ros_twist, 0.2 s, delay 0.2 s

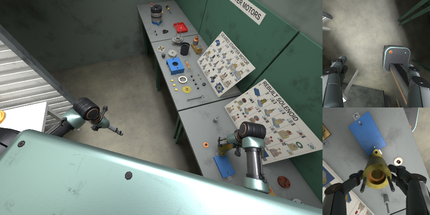R 396 -295 910, 1 0 -100, -3 100 0, 51, tips 0 -34 145, 12 33 147, -12 34 147. L 293 358 980, 0 0 -100, 0 -100 0, 126, tips 0 75 145, 12 -74 147, -12 -74 147. Base. Camera 119 16 1660, 49 12 -86, 25 -97 0

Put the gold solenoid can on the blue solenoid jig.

right_twist: {linear: {x: -0.154, y: -0.046, z: 0.004}, angular: {x: -0.05, y: -0.02, z: 0.85}}
right_gripper: {position: 0.036}
right_thumb: {thumb_x: 0.000, thumb_y: 0.000, thumb_z: 0.000}
right_index: {index_x: 0.000, index_y: 0.000, index_z: 0.000}
right_middle: {middle_x: 0.000, middle_y: 0.000, middle_z: 0.000}
left_twist: {linear: {x: 0.000, y: 0.000, z: 0.000}, angular: {x: 0.00, y: 0.00, z: 0.00}}
left_gripper: {position: 0.126}
left_thumb: {thumb_x: 0.000, thumb_y: 0.000, thumb_z: 0.000}
left_index: {index_x: 0.000, index_y: 0.000, index_z: 0.000}
left_middle: {middle_x: 0.000, middle_y: 0.000, middle_z: 0.000}
cmd_vel: {linear: {x: 0.000, y: 0.000}, angular: {z: 0.00}}
